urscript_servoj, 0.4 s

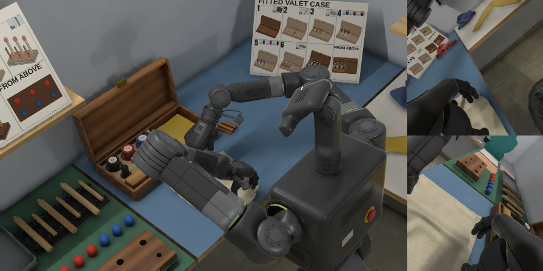R joints 87 32 -87 84 108 -58 -44, 518 -48 55, 0 2 -100, 4 100 2, 55, tips 15 11 124, 23 82 125, 6 82 125, -10 40 66, -21 40 60. L joints 128 14 -137 122 114 -6 -14, 323 -30 52, 0 -1 -100, 4 100 -1, 56, tips 15 -11 124, 24 -82 125, 6 -83 125, -10 -40 66, -21 -39 59. Torso joints 231. Base. Camera -484 926 1496, 51 -51 -69, -73 -68 -5
servoj([1.5135, 0.5619, -1.5102, 1.4633, 1.8836, -1.0161, -0.7705]) # right
rq_move(108) # right
set_thumb([0.015, 0.011, 0.124]) # right
set_index([0.023, 0.082, 0.125]) # right
set_middle([0.006, 0.082, 0.125]) # right
set_ring([-0.010, 0.040, 0.066]) # right
set_little([-0.021, 0.040, 0.060]) # right
servoj([2.2263, 0.2375, -2.3923, 2.1333, 1.9966, -0.1002, -0.2418]) # left
rq_move(106) # left
set_thumb([0.015, -0.011, 0.124]) # left
set_index([0.024, -0.082, 0.125]) # left
set_middle([0.006, -0.083, 0.125]) # left
set_ring([-0.010, -0.040, 0.066]) # left
set_little([-0.021, -0.039, 0.059]) # left
set_torso([0.231])
set_base([0.000, 0.000, 0.0000])

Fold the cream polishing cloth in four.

servoj([1.4742, 0.5233, -1.5162, 1.4195, 1.8620, -0.9883, -0.7900]) # right
rq_move(107) # right
set_thumb([0.015, 0.012, 0.124]) # right
set_index([0.023, 0.081, 0.125]) # right
set_middle([0.006, 0.081, 0.125]) # right
set_ring([-0.010, 0.041, 0.065]) # right
set_little([-0.021, 0.040, 0.059]) # right
servoj([2.2029, 0.1886, -2.4599, 2.1154, 1.9672, -0.0200, -0.2328]) # left
set_index([0.024, -0.081, 0.125]) # left
set_ring([-0.010, -0.040, 0.065]) # left
set_little([-0.021, -0.039, 0.060]) # left
